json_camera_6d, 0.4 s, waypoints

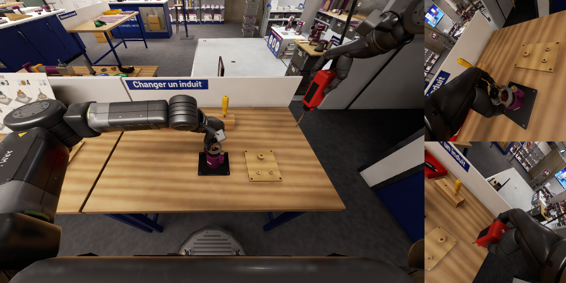R 336 -173 437, 1 64 77, -22 -75 63, 36, tips 16 20 124, 24 71 125, 6 71 125, -10 43 56, -22 41 51. L 8 3 540, 0 64 77, -63 59 -50, 35, tips 15 -12 124, 15 -79 125, 6 -45 62, -10 -43 56, -22 -42 51. Base. Head 0 50. Camera 574, 0 -64 -77
{"right": {"position": [0.336, -0.173, 0.437], "rotation": [-0.976, 0.169, -0.134, -0.216, -0.750, 0.625], "gripper": 0.036, "thumb": [0.016, 0.020, 0.124], "index": [0.024, 0.071, 0.125], "middle": [0.006, 0.071, 0.125], "ring": [-0.010, 0.043, 0.056], "little": [-0.022, 0.041, 0.051]}, "left": {"position": [0.008, 0.003, 0.540], "rotation": [0.775, 0.484, -0.406, -0.632, 0.595, -0.497], "gripper": 0.035, "thumb": [0.015, -0.012, 0.124], "index": [0.015, -0.079, 0.125], "middle": [0.006, -0.045, 0.062], "ring": [-0.010, -0.043, 0.056], "little": [-0.022, -0.042, 0.051]}, "base": [0.000, 0.000, 0.000], "head": [0.001, 0.872]}

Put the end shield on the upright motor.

{"right": {"position": [0.335, -0.174, 0.436], "rotation": [-0.976, 0.169, -0.134, -0.216, -0.750, 0.625], "gripper": 0.021, "thumb": [0.019, 0.055, 0.112], "index": [0.022, 0.055, 0.121], "middle": [0.006, 0.055, 0.118], "ring": [-0.011, 0.042, 0.056], "little": [-0.021, 0.041, 0.052]}, "left": {"position": [0.006, 0.010, 0.547], "rotation": [0.780, 0.476, -0.406, -0.625, 0.594, -0.506], "gripper": 0.020, "thumb": [0.016, -0.033, 0.121], "index": [0.017, -0.058, 0.121], "middle": [0.006, -0.045, 0.062], "ring": [-0.010, -0.044, 0.055], "little": [-0.021, -0.041, 0.051]}, "base": [0.000, 0.000, 0.000], "head": [0.001, 0.872]}
